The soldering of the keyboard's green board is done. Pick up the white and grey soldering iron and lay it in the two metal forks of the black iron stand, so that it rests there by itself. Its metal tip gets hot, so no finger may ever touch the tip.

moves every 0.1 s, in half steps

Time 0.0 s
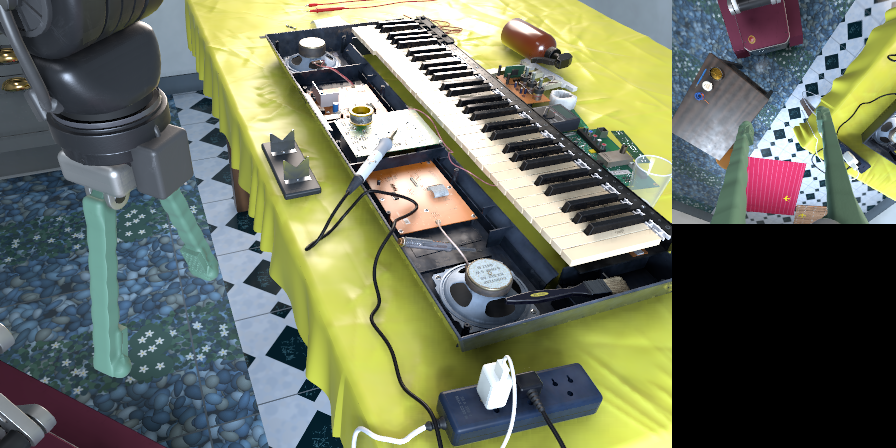C540 R462590329499600500543500590096e390480361

R496500502
R502500514500504500500
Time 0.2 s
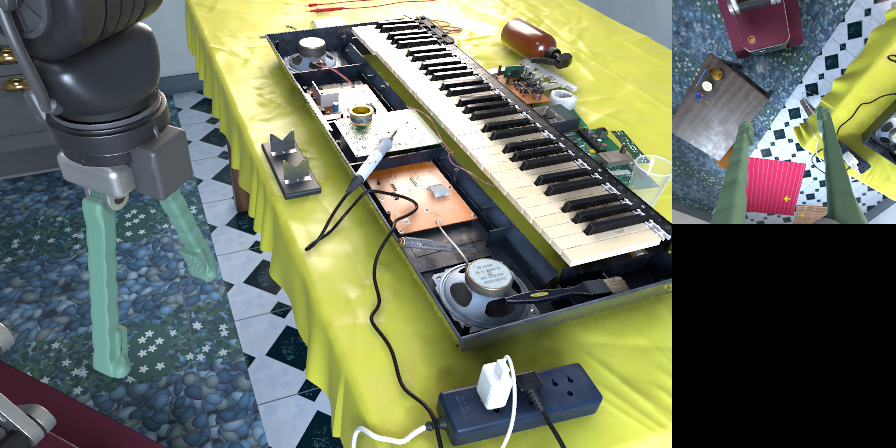C540 R462590329499600500543500590096e390480361

R512500535503510500500
R522502562504518501500
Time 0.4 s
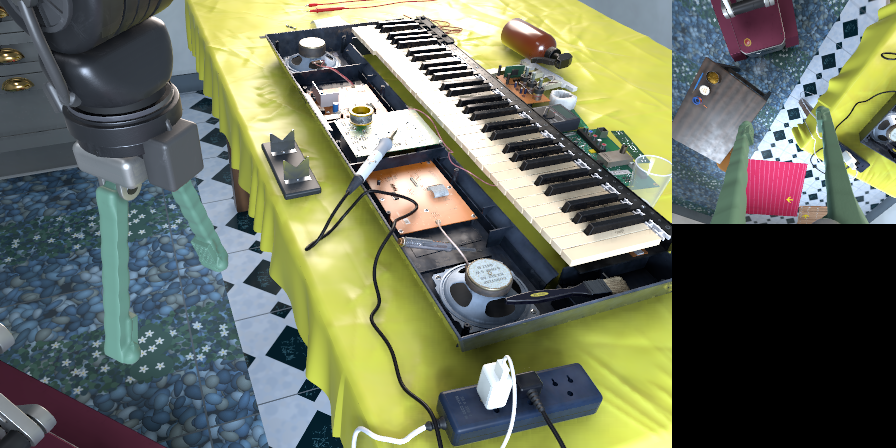C540 R464590334499600502548499588096e390481362

R530504582504524501500
R535506593507528500500
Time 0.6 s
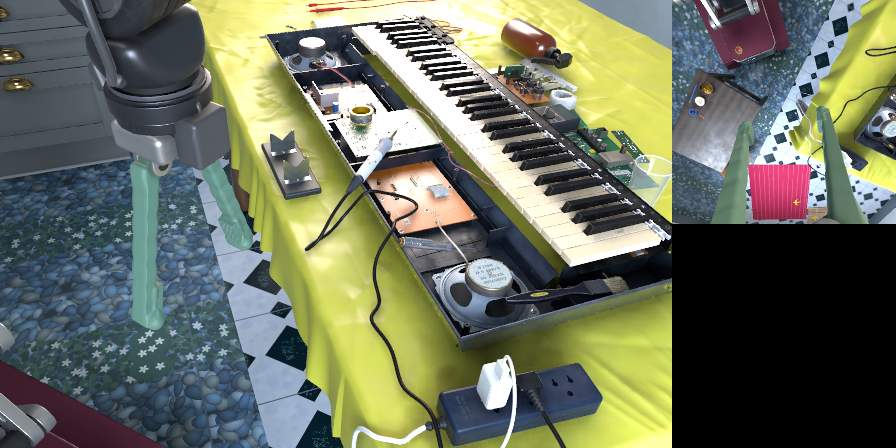C540 R468591344499600504556498583096e392482366

R535506596507532500496
R535506596507534500500
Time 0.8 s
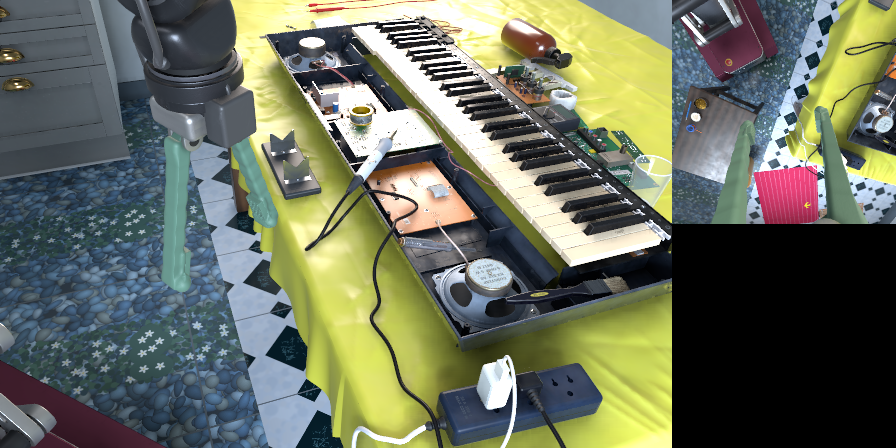C540 R472592354499600506566496575092e395483370

R537508597507534500493
R537508597510534500500
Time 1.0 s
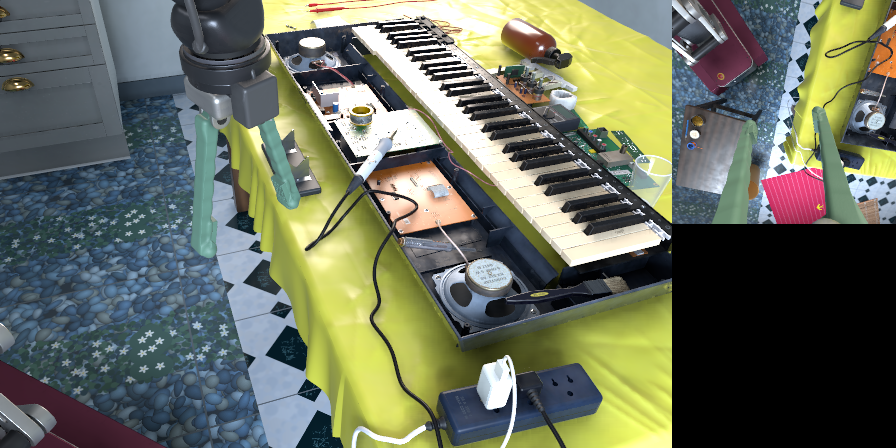C540 R476593365500600509575494565085e397485375

R535510593510534500492
R535510596510536500500
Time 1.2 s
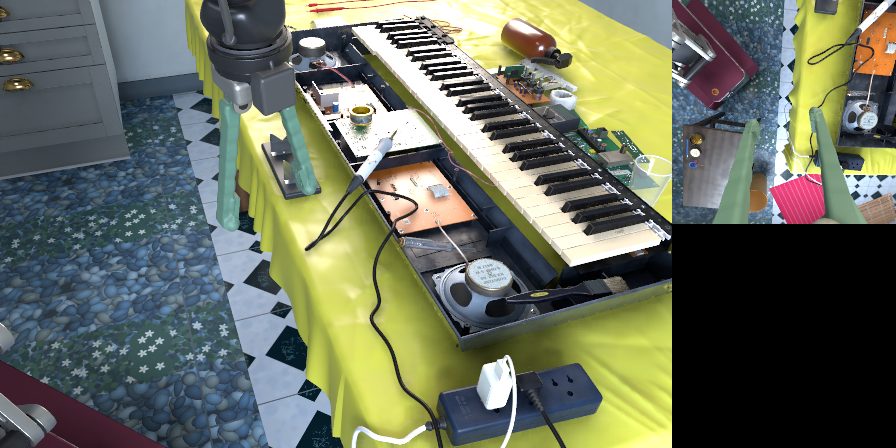C540 R480594375501599512584493554077e399487378

R533510595507536500493
R534510590508534499500
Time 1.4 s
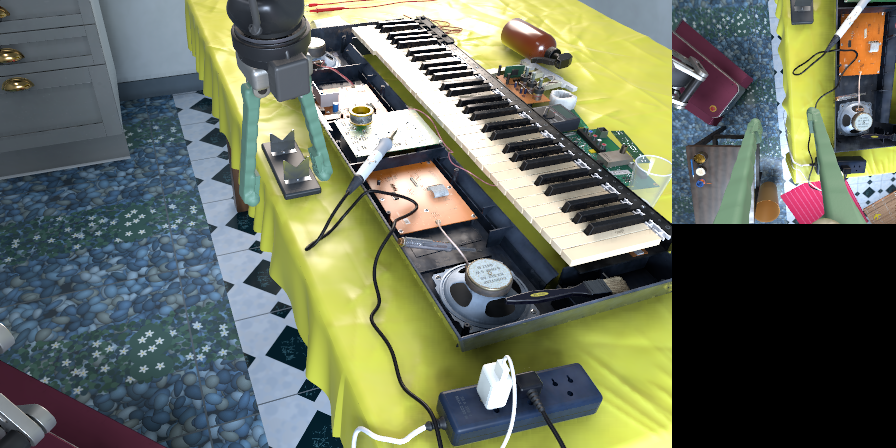C540 R484595385502599515590492543070e402489383

R534512588510534500492
R536514591510536500500
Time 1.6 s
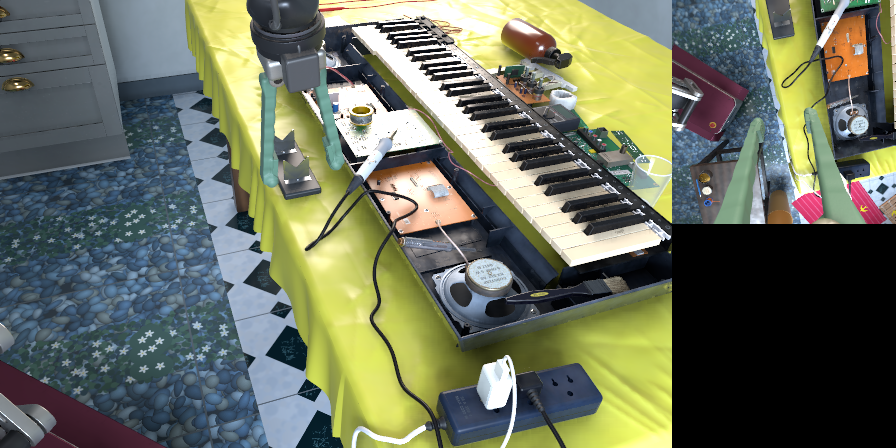C540 R488597395504598518595491530062e404492387

R536514591508534499492
R534516590508534499500
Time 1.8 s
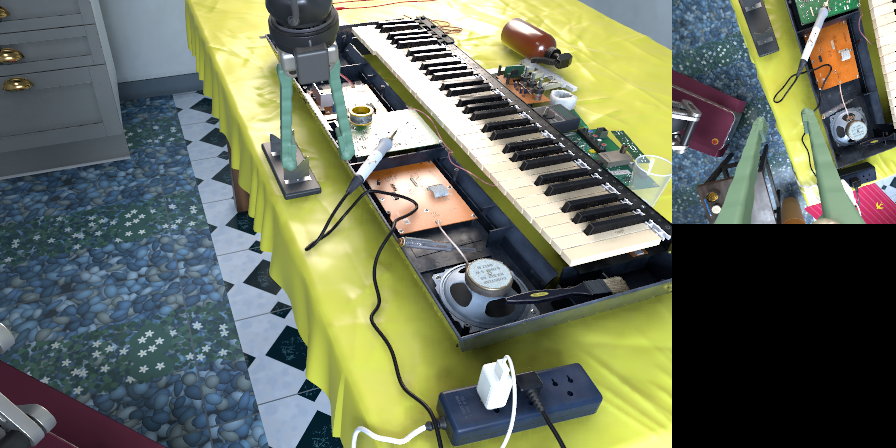C540 R492599405506598520598490517054e406495392

R534516590507534500493
R535520593507534500500
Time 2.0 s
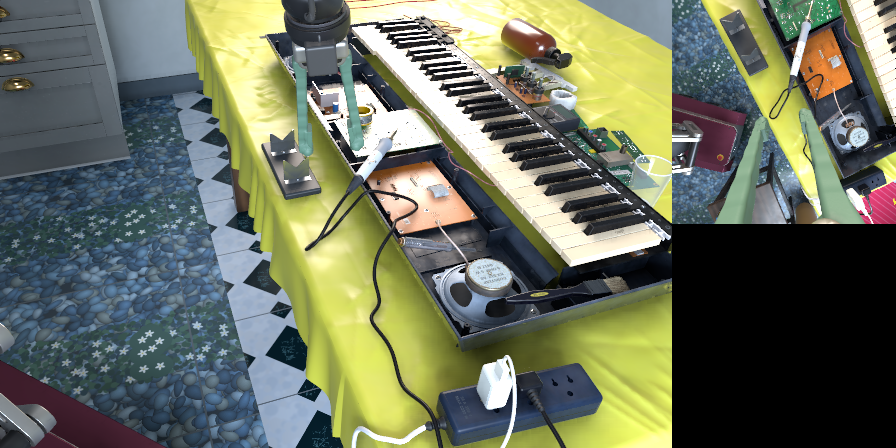C540 R496601415508597521600491504047e408499397

R535524593508534499496
R536528591510534500500
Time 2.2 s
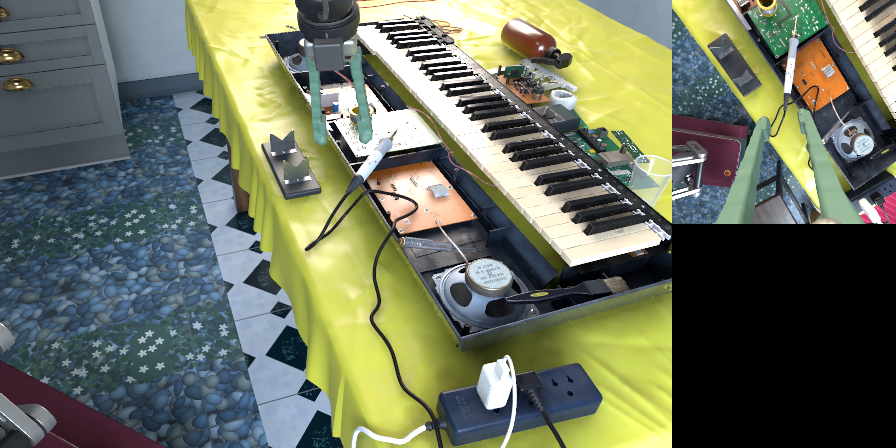C540 R500604425511597523599491490043e410504402

R537532590508534499500
R534536583508532499500
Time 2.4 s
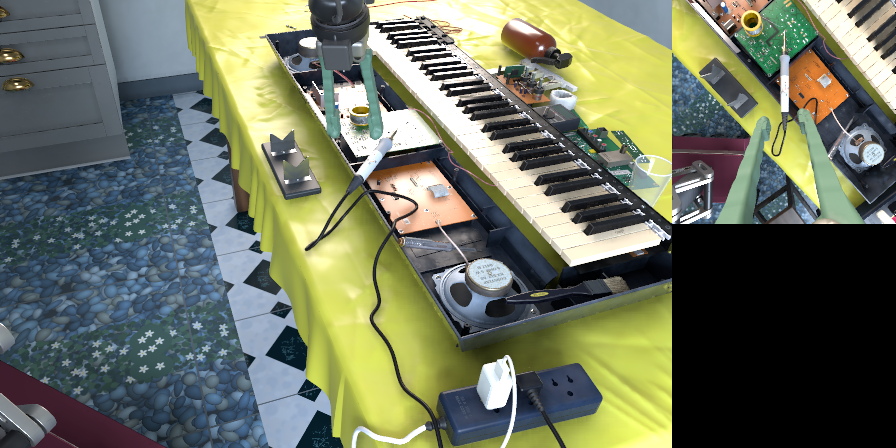C540 R505608435513596524597492478043e412510407

R531538581508530499500
R524538563506524499500
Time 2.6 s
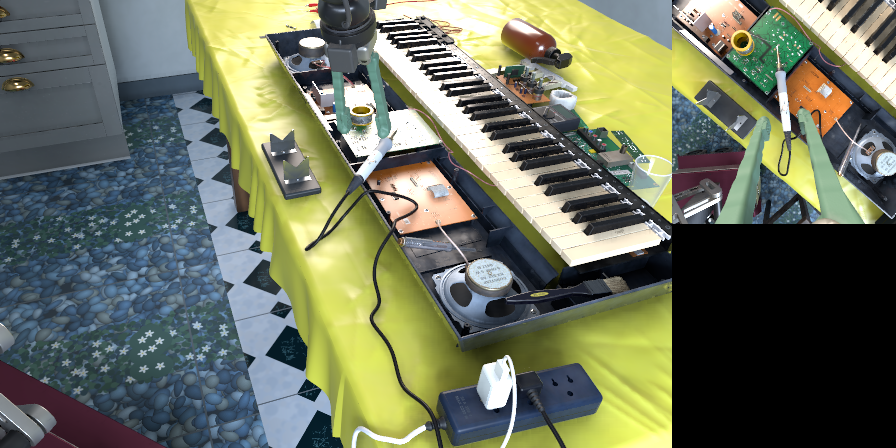C540 R508612443516596525594493467043e414516412

R516532543504516498500
R507518522
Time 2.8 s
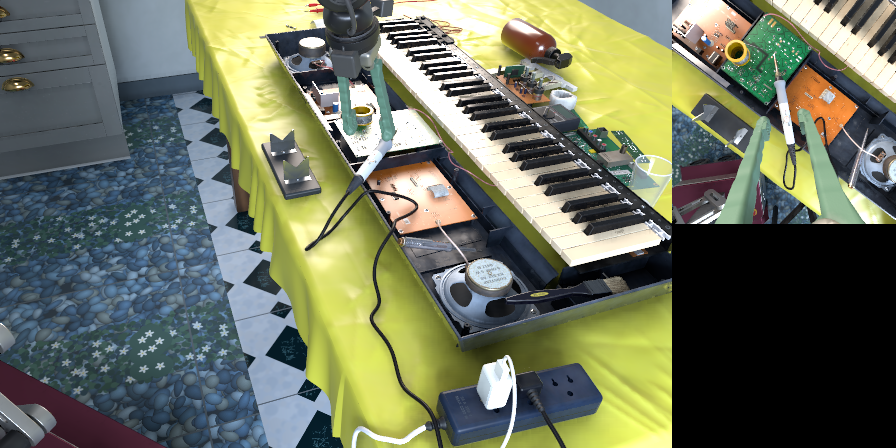C540 R510616447517595525592493463043e416521415

R500506507501502498500
hold
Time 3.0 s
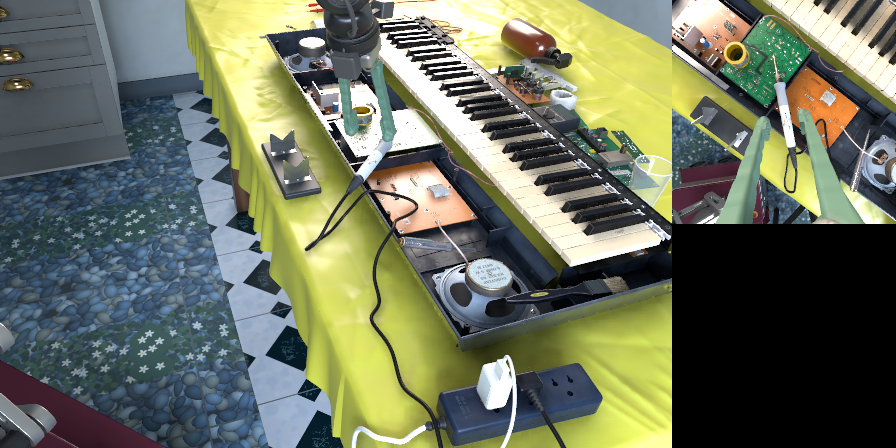C540 R510616448517595525592493462043e416523415

hold
hold
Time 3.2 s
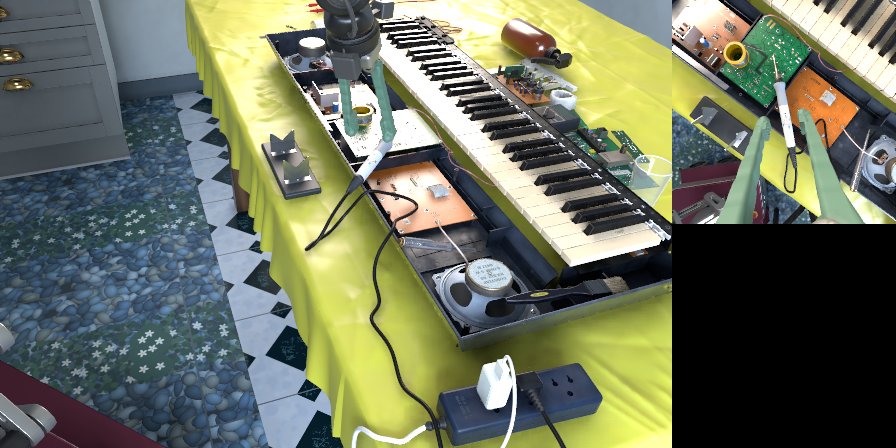C540 R510616447517595525592493462043e416522415

hold
hold
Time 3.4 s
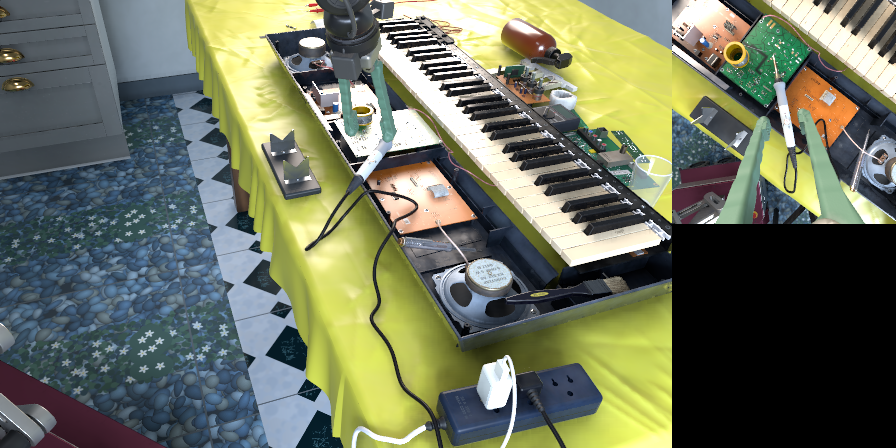C540 R510616447517595525592493462043e416522415

R494496501
hold
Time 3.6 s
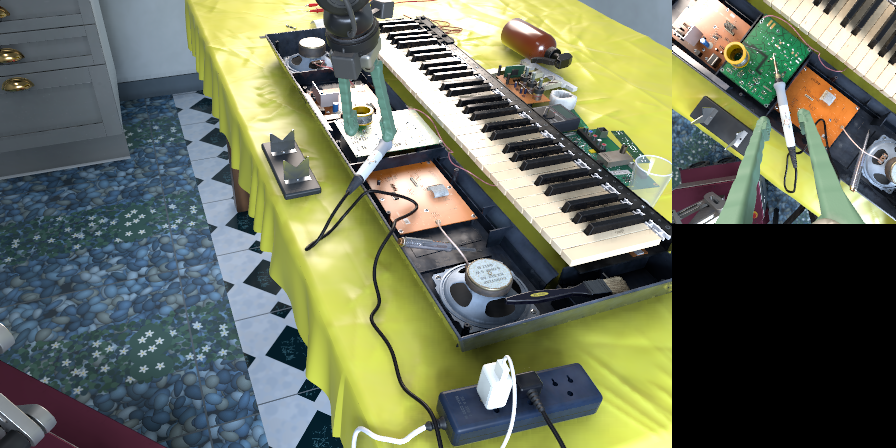C540 R510616447518595525592493462043e416522415

hold
hold
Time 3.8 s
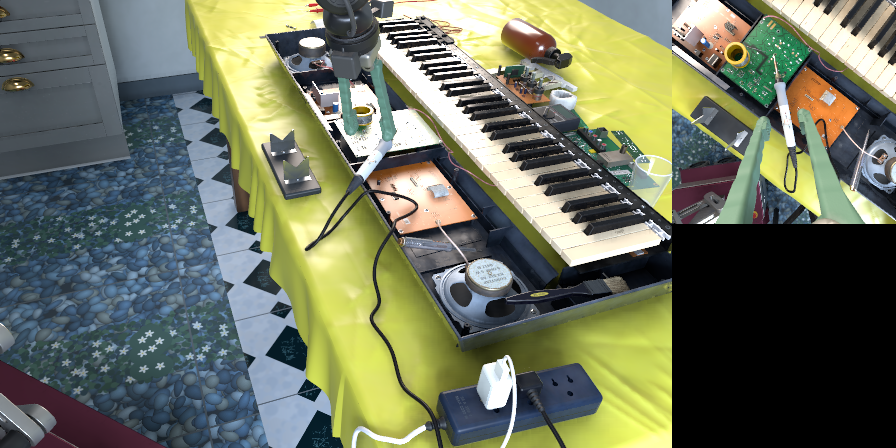C540 R510616447518595525592493462043e416522415

R498516503500502500500
R501532508
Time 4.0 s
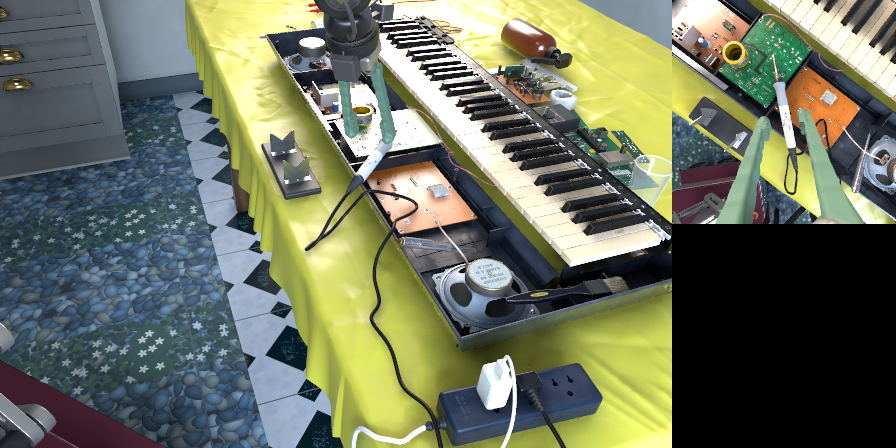C540 R510618448517595525592493462043e416523415

R505546513
R508548513
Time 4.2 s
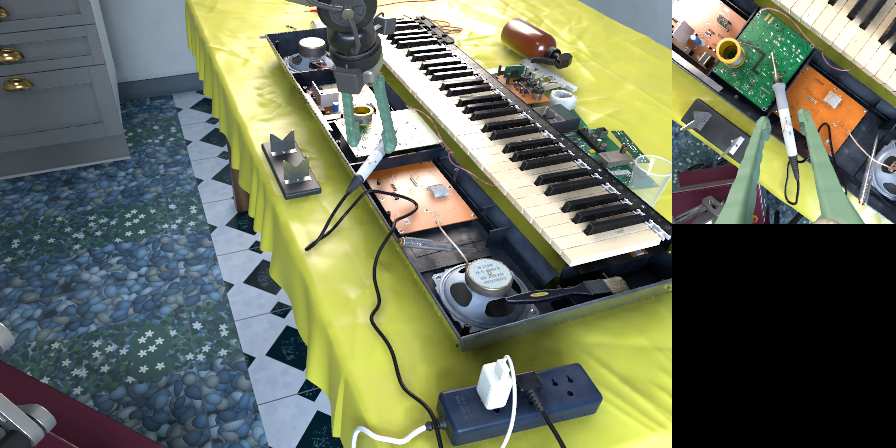C540 R512623449517595525592493462043e418527416

R505542511
R500534510
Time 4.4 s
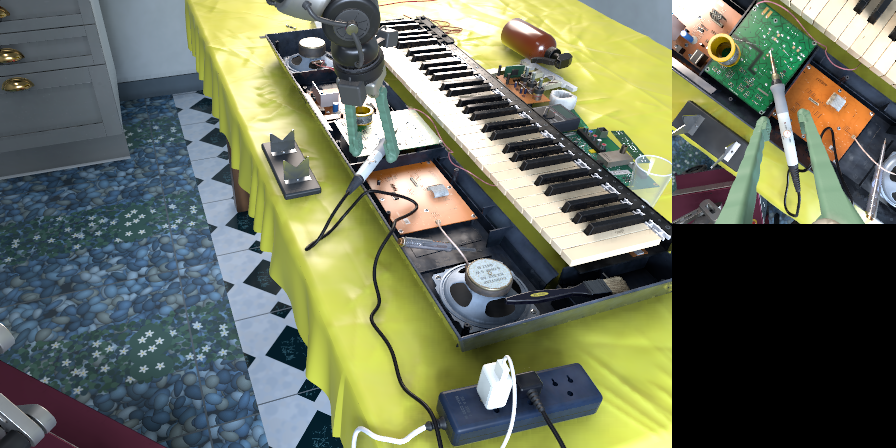C540 R513628451517595525592494462043e419532416

R499526509501500498500
R498516506
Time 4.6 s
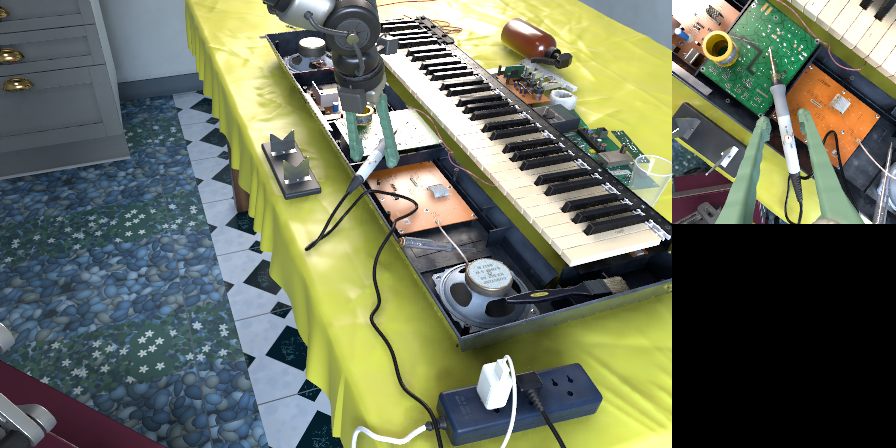C540 R513631451517595525592493462043e420535417

R496508502
hold
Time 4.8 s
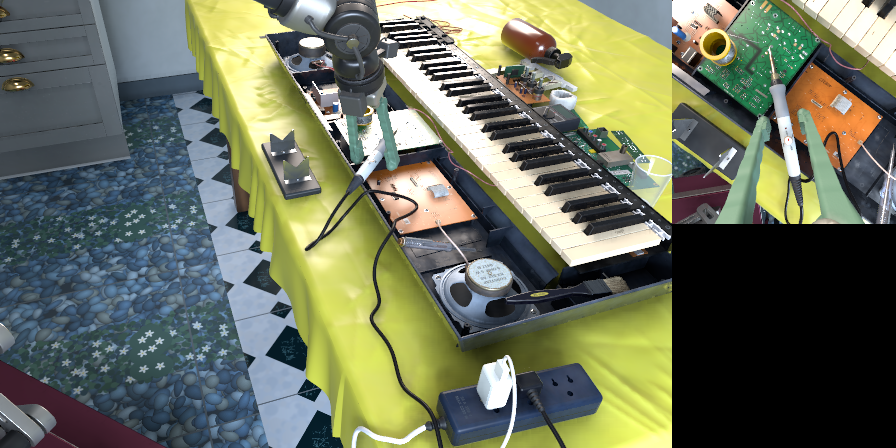C540 R513632452518595525592493462043e420536417

hold
R496498499500500500460
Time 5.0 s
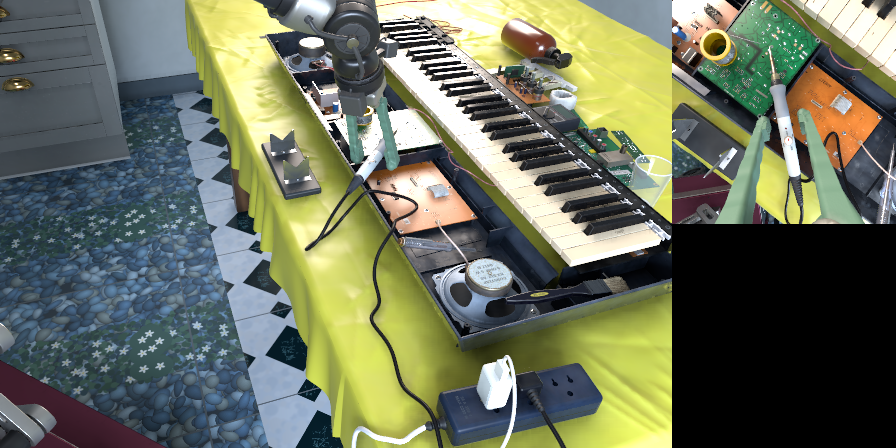C540 R513632452518595526592493462043e420536417

R496498499500500500460
R494498498500500500463
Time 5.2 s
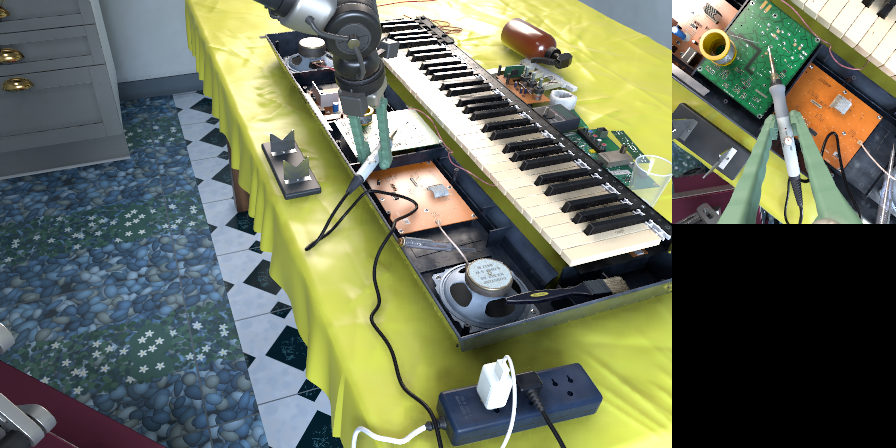C540 R513632452517595526592493462016e420536417

hold
hold
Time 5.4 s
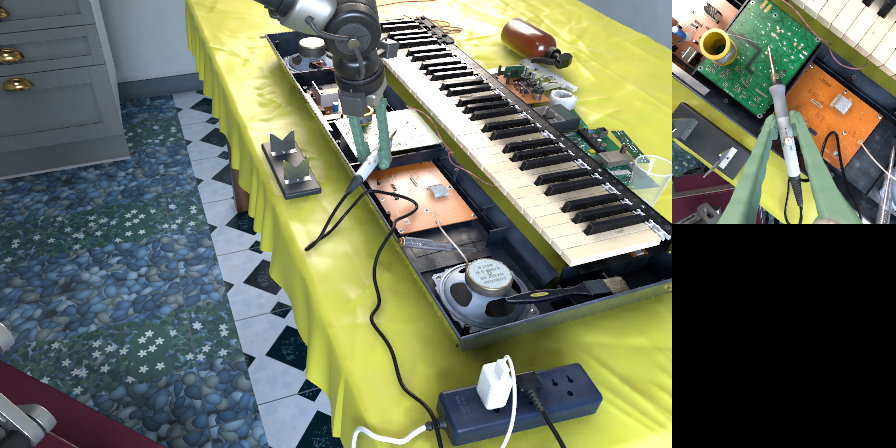C540 R513632451517595526592494462015e420536416

hold
hold
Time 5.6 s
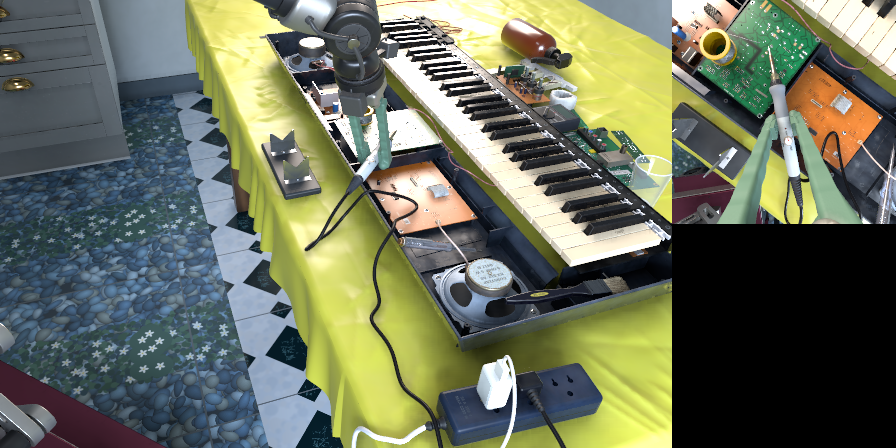C540 R513632451517595526592494462015e420536416

hold
R492474501
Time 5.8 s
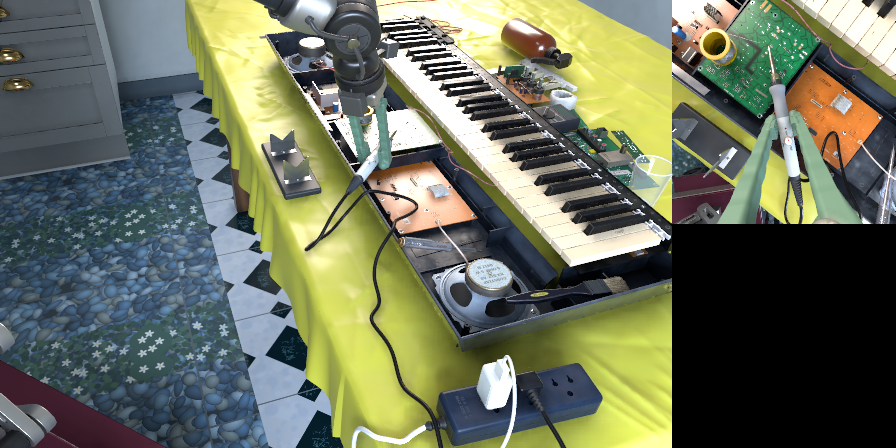C540 R513631451517595526592494462015e420536416

R487450505
R473436510500490503500
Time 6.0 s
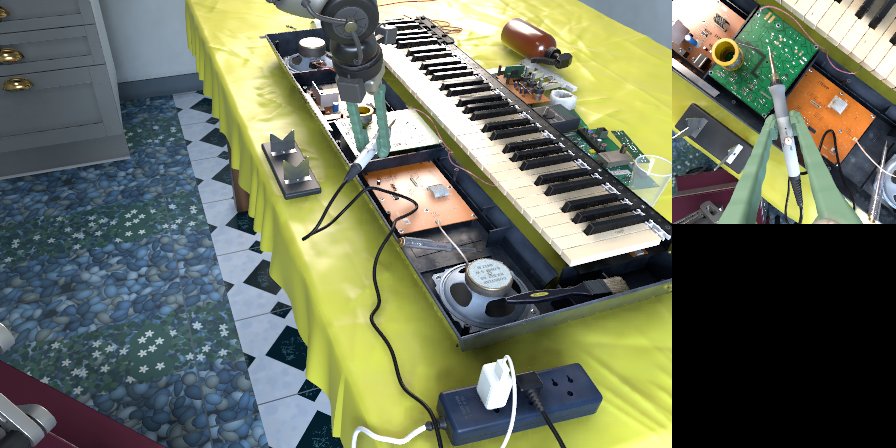C540 R512625452517595526592494462015e419532417

R458436514501480506500
R447448516501474508500
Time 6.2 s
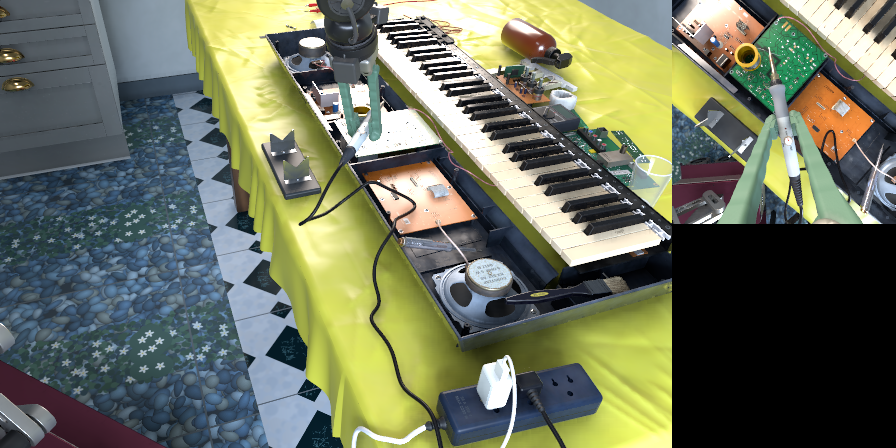C540 R507618454513595528596496471015e417527416

R440460519503468510500
R438476522505466511500
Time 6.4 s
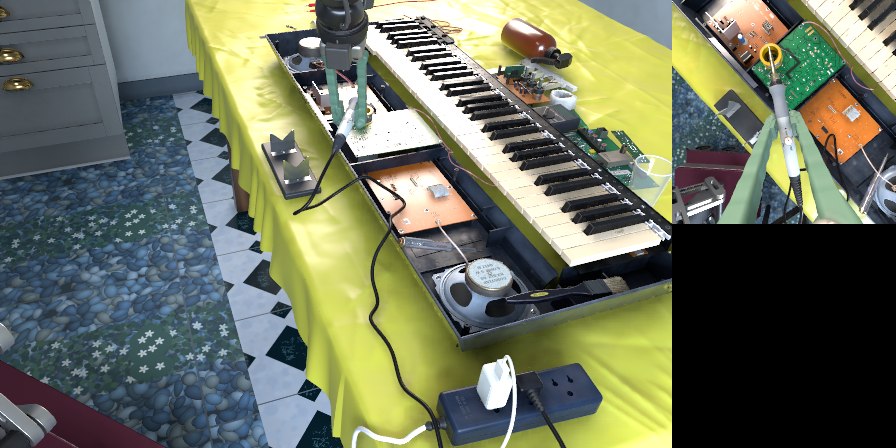C540 R501615456506595530599499483015e416522416

R438486522505466511500e516524487
R436496521505464511500e517532493
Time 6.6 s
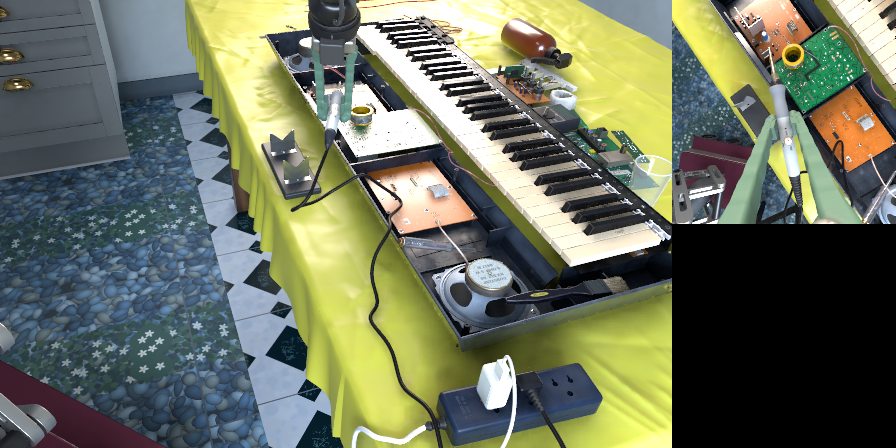C540 R494614458498595532600503496015e415521415

R435504523504464512500e520540492
R436514521504466512500
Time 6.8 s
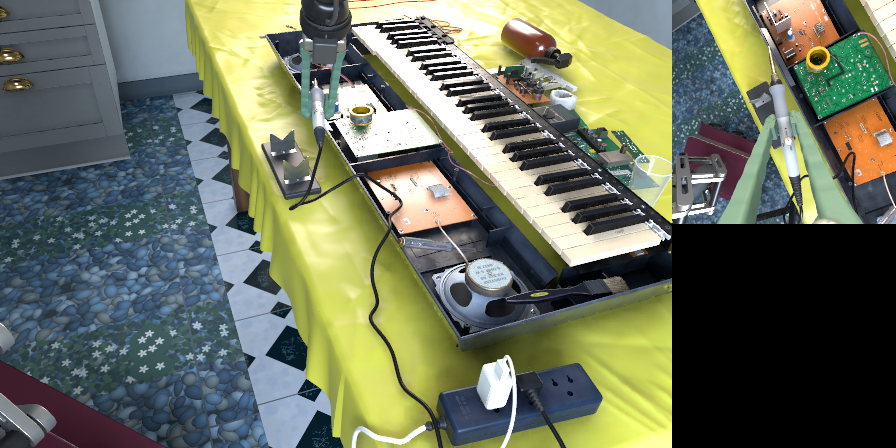C540 R488615460489594533599508510015e415521416

R439522520503466510500
R442536520503468510500
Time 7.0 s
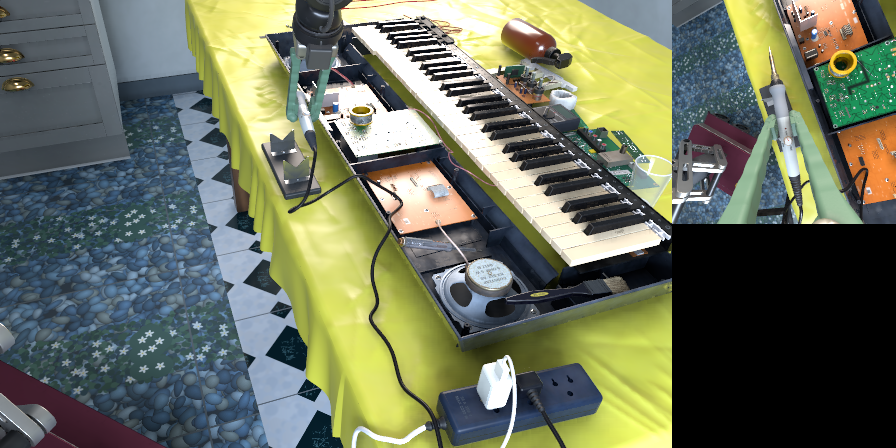C540 R481618463482593532597511523015e415522416

R448546517503472510500
R467546511501484506500
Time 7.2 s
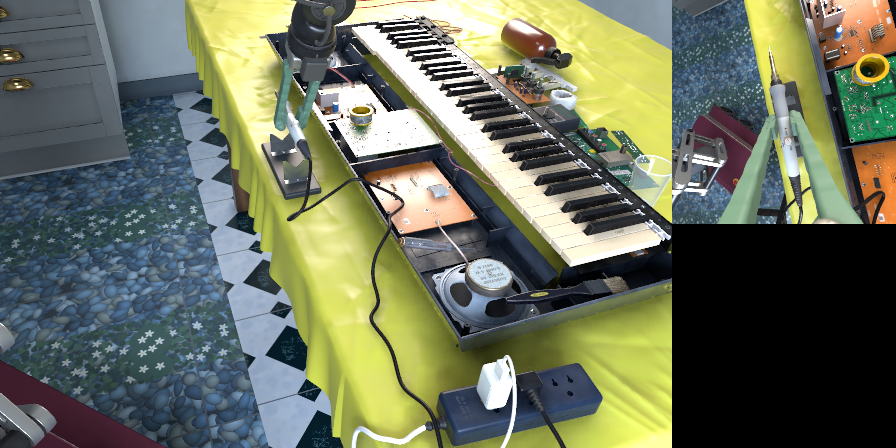C540 R477623464476592531594514532015e416525417

R482538504
R489522502
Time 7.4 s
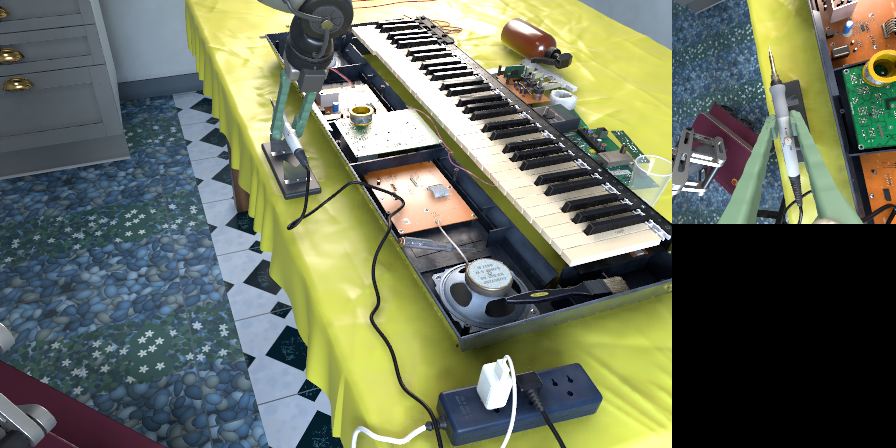C540 R475627465475592530593515533015e417528418

hold
hold
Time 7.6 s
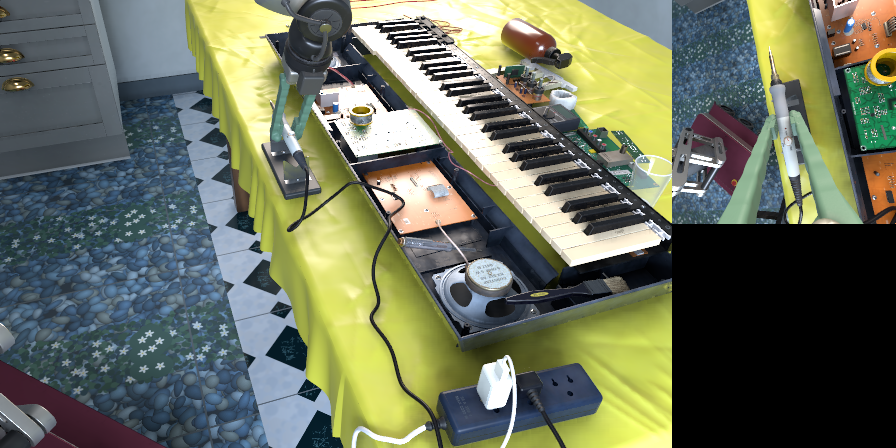C540 R475628465475592531594514532015e417528418

R500510500501500498500
R500522500502498501500
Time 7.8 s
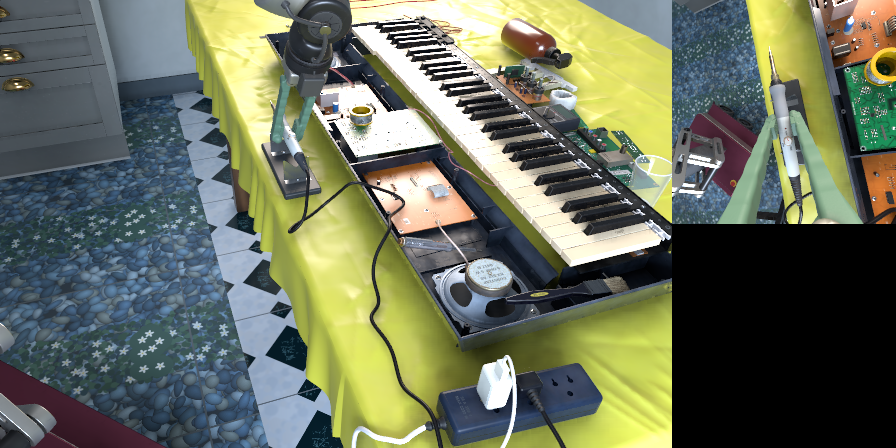C540 R476629465475592531593514533015e417528418

R500526500
R498522499
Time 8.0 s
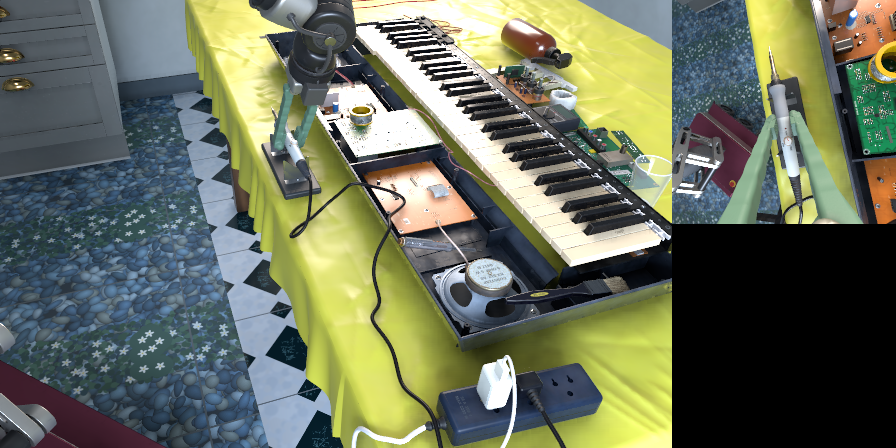C540 R476632465474592531593515533015e418532418

R494516501501502498500
R494510501
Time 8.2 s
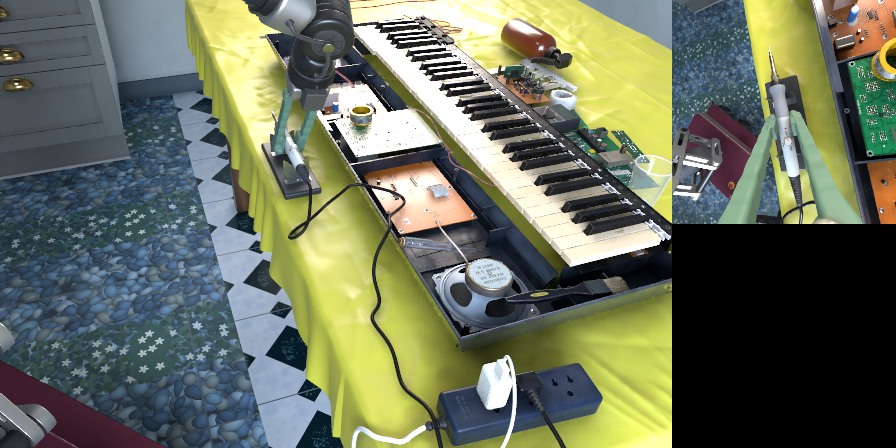C540 R476634465475592531593514533015e419532418

R497504500
hold
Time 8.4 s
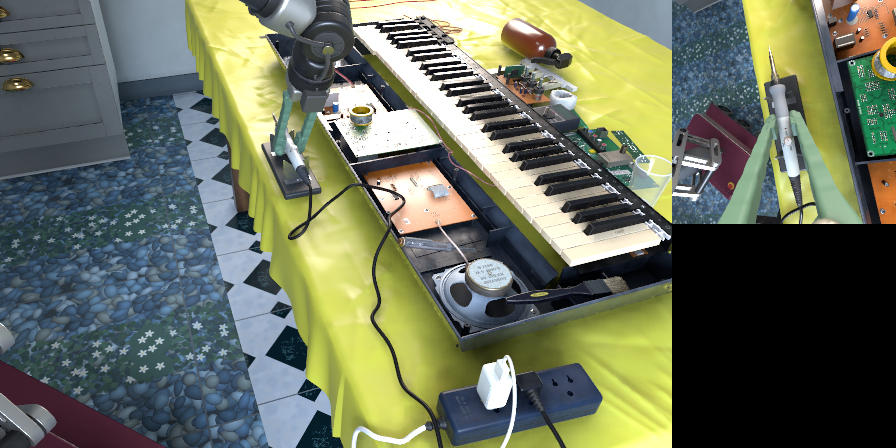C540 R476634465475592531593514533015e419533418

hold
hold
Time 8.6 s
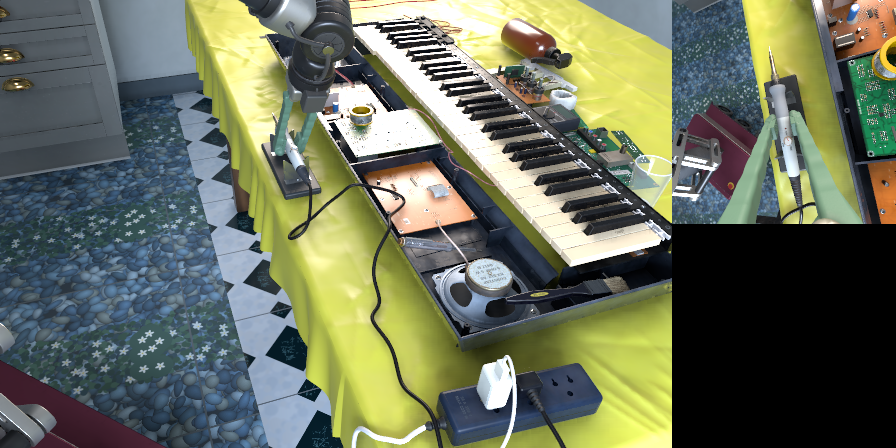C540 R476634465475592531593514533015e419533418

R494498501500500500530
hold
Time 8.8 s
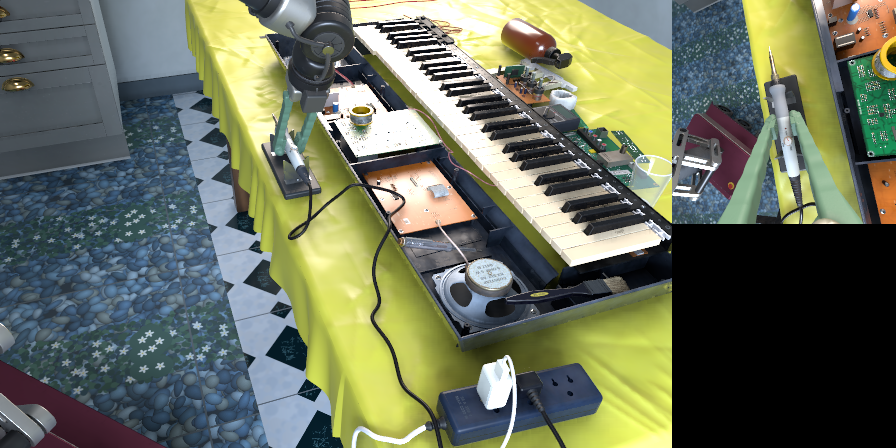C540 R476634465475592531593514533020e419533418

hold
hold
